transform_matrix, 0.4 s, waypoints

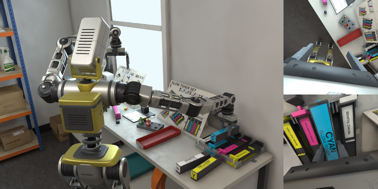R 322 -683 96, -3 3 -100, 70 72 0, 39. L 399 -51 471, 0 0 -100, 0 -100 0, 110. Base. Camera -1141 -520 901, 91 20 -36, 19 -98 -6
right matrix: -0.716 0.698 -0.033 0.322 0.697 0.716 0.029 -0.683 0.044 -0.002 -0.999 0.096; gripper: 0.039
left matrix: 1.000 0.000 0.000 0.399 0.000 -1.000 0.000 -0.051 0.000 0.000 -1.000 0.471; gripper: 0.110
base: 0.000 0.000 0.000

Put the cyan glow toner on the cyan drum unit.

right matrix: -0.716 0.698 -0.026 0.324 0.697 0.717 0.021 -0.685 0.033 -0.003 -0.999 0.086; gripper: 0.029
